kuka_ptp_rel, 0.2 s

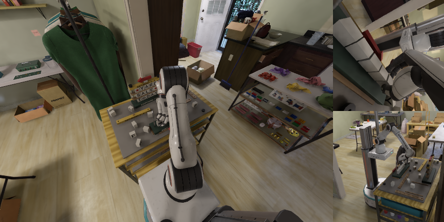R joints 22 42 91 -29 114 107, 478 -110 80, -1 50 -87, -100 0 1, 21, tips 21 43 176, 34 86 177, 9 86 177, -15 60 80, -31 59 72. Torso joints 540. Base. Head -31 49. Camera 9 115 804, 56 -34 -75, -52 -85 0

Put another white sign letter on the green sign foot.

PTP_REL {A1 -0.07, A2 0.30, A3 -0.06, A4 0.23, A5 -0.35, A6 0.20}
GRIP(6.4)
SET_thumb({thumb_x -0.5, thumb_y -4.3, thumb_z 2.0})
SET_index({index_x 0.1, index_y 2.3, index_z 1.0})
SET_middle({middle_x 0.4, middle_y 2.5, middle_z 1.5})
